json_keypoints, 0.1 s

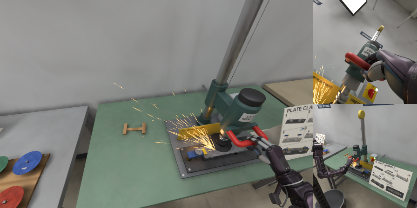R 345 -388 223, 86 28 -42, 43 5 90, 9, tips 14 40 100, 21 63 106, 5 58 106, -9 36 47, -18 35 42. Base. Camera 130 -6 669, 72 -6 -69, -8 -100 0
{"arm": {"points": [241.6, -422.2, 273.7, 338.7, -388.8, 210.1, 351.0, -387.3, 235.9], "thumb": [14.2, 39.5, 99.9], "index": [21.2, 63.2, 106.2], "middle": [5.1, 58.3, 106.0], "ring": [-8.7, 36.4, 47.3], "little": [-18.4, 35.0, 42.3]}, "base": [0.0, 0.0, 0.000]}

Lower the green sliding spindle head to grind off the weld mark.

{"arm": {"points": [242.6, -423.8, 264.7, 340.2, -388.1, 204.0, 349.0, -387.2, 221.9], "thumb": [15.4, 52.5, 92.7], "index": [17.6, 39.1, 99.3], "middle": [4.1, 41.5, 98.7], "ring": [-8.6, 36.6, 47.0], "little": [-18.0, 35.0, 42.3]}}
